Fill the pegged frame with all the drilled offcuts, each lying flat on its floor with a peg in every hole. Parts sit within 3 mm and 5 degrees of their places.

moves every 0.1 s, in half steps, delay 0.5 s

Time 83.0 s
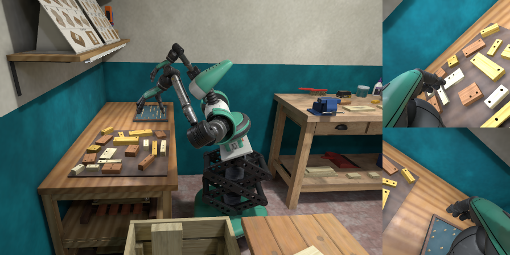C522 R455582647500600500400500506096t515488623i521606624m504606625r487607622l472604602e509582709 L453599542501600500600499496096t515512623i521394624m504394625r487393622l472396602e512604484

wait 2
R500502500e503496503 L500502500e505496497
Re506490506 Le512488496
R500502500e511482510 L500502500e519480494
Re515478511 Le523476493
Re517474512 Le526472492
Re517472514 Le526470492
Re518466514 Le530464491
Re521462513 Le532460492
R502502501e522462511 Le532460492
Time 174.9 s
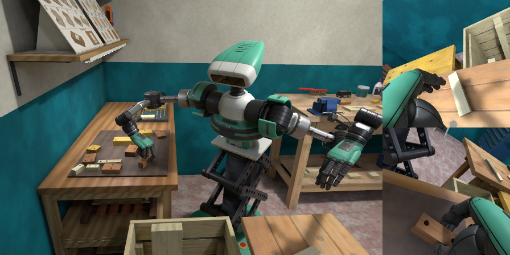C522 R448648515500600500592500461022t515528624i524565625m507565625r491540560l479540554e447600600 L617612421500600500585500553096t515512623i521394624m504394625r487393622l472396602e669614491

R440496626502566501500r500502499l500501499e589454588
R438494625502566501500e586468572
R437494627502566501500e585474562
R437494627502566501500e577470546
R439496627502566501500e572472536
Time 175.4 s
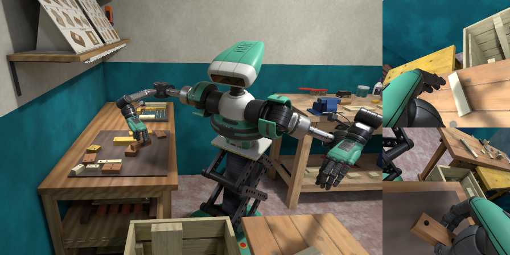C522 R437638538500600499569499428022t515528624i524565625m507565625r490541557l479541552e459590624 L617612421499600500585501553096t515512623i521394624m504394625r487393622l472396602e668614491

R441494628502568501500
R445494629502570501500
R449494631501572503500
R453496632501574503500
R459496632502574501500
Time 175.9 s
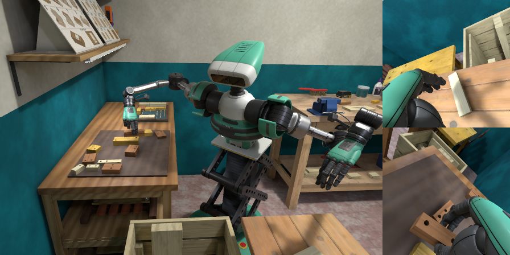C522 R422637570501600500519500402022t515528624i524565625m507565625r490543556l478542551e480581642 L617612421499600500585501553096t515512623i521394624m504394625r487393622l472396602e669614491

R464498629502576501500
R471498627502576501500
R476498625502576501500
R485500623502576501500e524454491
R490502619502578501500
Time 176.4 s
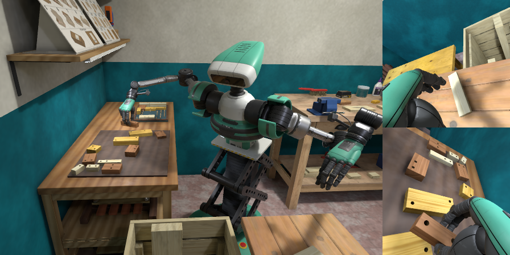C522 R409636603500600500458500409022t515528624i524565625m507565625r490543556l478542551e495576648 L617612421499600500585501553096t515512623i521394624m504394625r487393622l472396602e669614491

R497502617502578501500
R503504613502576501500
R512506611502576501500
R519506609503578499500e471432455
R524506607503578499500e455432445
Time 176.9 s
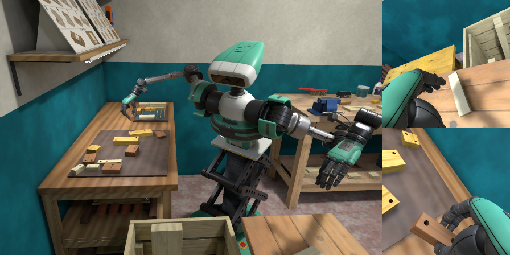C522 R403635635501600500411500454022t515529624i524565625m507565625r490543556l478542551e503568648 L617612421499600500585501553096t515512623i521394624m504394625r487393622l472396602e669614491

R529508604503578499500e442442441
R534510602503578499500e433460442
R535510604503578499500e423476445
R535510604503578499500
R535510604503578499500
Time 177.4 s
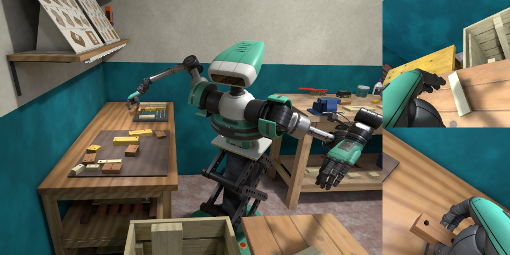C522 R405636664500600499402500519022t515529624i524565625m507565625r490543556l478542551e503554641 L617612421499600500585501553096t515512623i521394624m504394625r487393622l472396602e669614491

R536512602503578499500e440538491
R537514600501576498500e455554510
R531518586501566498500e468560521
R522522560501546498500e475552519
R513522532503526499500e482536511
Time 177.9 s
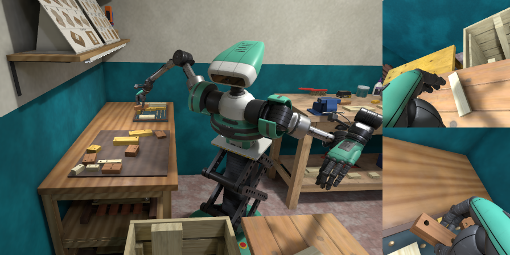C522 R412637690500600500434500575022t515529624i524565625m507565625r490543556l478542551e487546628 L617612421499600500585501553096t515512623i521394624m504394625r487393622l472396602e669614491

hold
hold
R501500498501500498500
hold
hold
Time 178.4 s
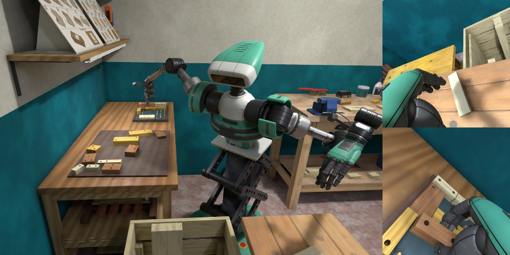C522 R420640712499600500485500599022t515529624i524565625m507565625r490543556l478542551e477557630 L617612421499600500585501553096t515512623i521394624m504394625r487393622l472396602e669614491

R498502499499500502500
R496504499501500504500
R496510499501500504500
R498514499
R501518498
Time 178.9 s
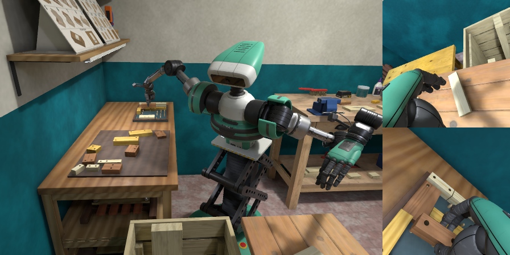C522 R421641713500600501490499600022t515529624i524565625m507565625r490543556l478542551e475559631 L617612421499600500585501553096t515512623i521394624m504394625r487393622l472396602e668614491

R500516500
R502512501
R500508500
R499506502
R497504503
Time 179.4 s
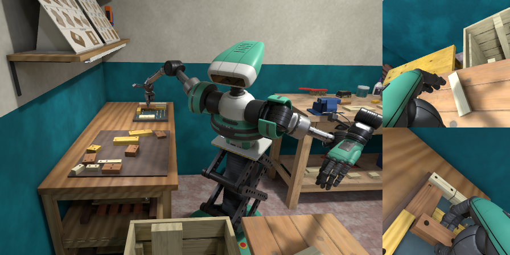C522 R420643713498600501490499599022t515529624i524565625m507565625r490543556l478542551e475560631 L617612421499600500585501553096t515512623i521394624m504394625r487393622l472396602e668614491

hold
R499502502
R500506500
R500510500t501513496i499494498m499493497
R500510500t500504499i500498499m500498499
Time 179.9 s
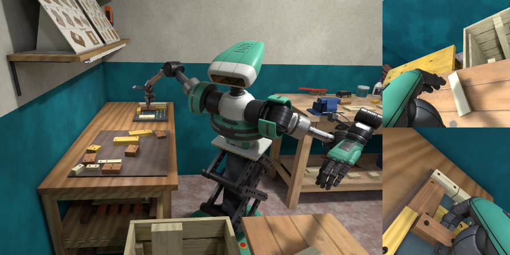C522 R420646713498600501490499599022t515529624i524565625m507565625r490543556l478542551e474561631 L617612421499600500585501553096t515512623i521394624m504394625r487393622l472396602e668614491

Rt500499500i500501500m500501500
Rt500499500i500501500
Rt500499500i500502500m500502500
R500500500t500498500i500503500m500502500
Rt500495500i500505500m500505500r500499501l500499501
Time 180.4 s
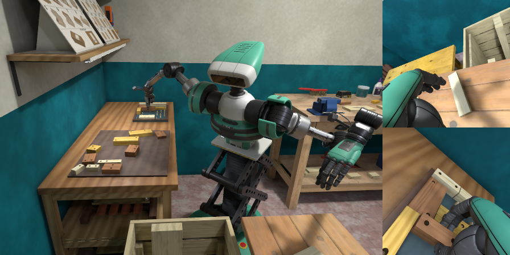C522 R419648713498600501490499600022t515528624i524565625m507565625r490543556l478542551e474563631 L617612421499600500585501553096t515512623i521394624m504394625r487393622l472396602e668614491

Rt500496500i500503500m500504500r500499502
Rt500498500r500498506l501498505
Rr500499504l501499504
Rr500499507
Rl501499503
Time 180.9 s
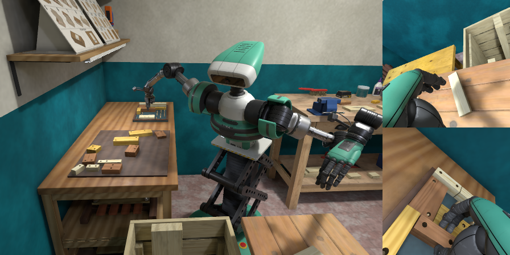C522 R419649714498600501490499600027t515526625i524568625m507568625r490543556l478542551e474563631 L617612421499600500585501553096t515512623i521394624m504394625r487393622l472396602e668614491

R500490500r500499503
R501474498498500499500r500500502l500500502
R492462479498488499500t500495500i500505500m500505500l500500501
R476462439498466499500t500489500i500511500m500511500l500500501
R463472402501446498500t500486500i500514500m500514500l500500501
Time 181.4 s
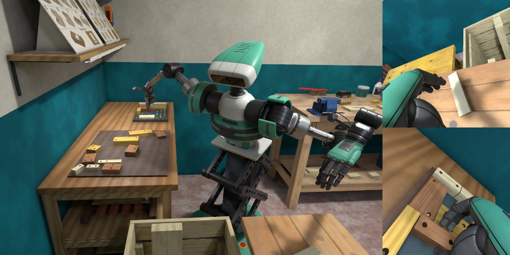C522 R419649714498600501490499600034t515522625i524571625m507572625r490541562l479540556e474563631 L617612421499600500585501553096t515512623i521394624m504394625r487393622l472396602e668614491

R454482378501434498500t500489500
R451490368500428500500e530448480
R449494367497426501500
R449496367498428499500
R449496367498428499500
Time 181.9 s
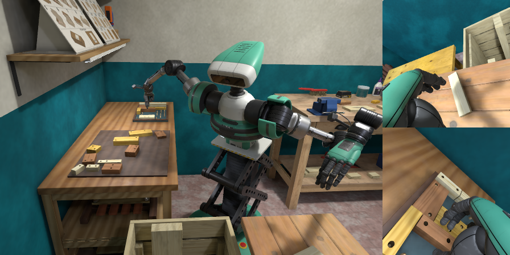C522 R418643709499600500481500598044t515517625i524577625m507577625r490540566l479539559e477557630 L617612421500600500585501553096t515512623i521394624m504394625r487393622l472396602e668614491

R447494365498426499500
R449494366497426501500
R451494366497430501500
R454496365497432501500e508544539
R454496363498436499500
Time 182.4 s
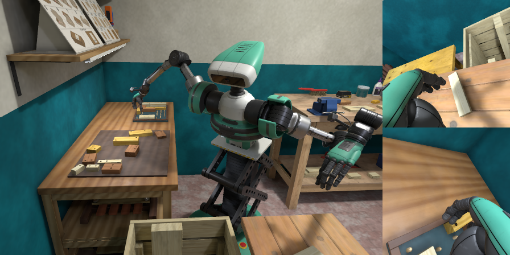C522 R405640677499600501429499571065t515507625i524586625m507587625r490540566l479539559e484545626 L617612421500600500585500553096t515512623i521394624m504394625r487393622l472396602e669614491

R457498362498438499500
R461498363498442499500
R465498364497444501500
R468498365497448501500
R471500362498452499500
